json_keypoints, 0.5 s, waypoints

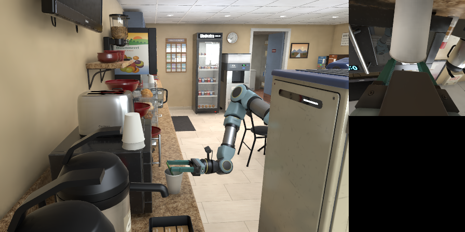R 611 -308 1037, 97 17 14, -18 98 -1, 54. Camera 681 650 1502, -8 -96 -25, -100 9 0
{"arm": {"points": [493.8, -329.1, 1019.8, 617.3, -344.6, 1036.8, 604.3, -271.7, 1036.4]}}

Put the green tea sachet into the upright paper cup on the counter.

{"arm": {"points": [493.4, -329.0, 1013.3, 616.9, -344.3, 1030.1, 604.0, -271.9, 1029.7]}}
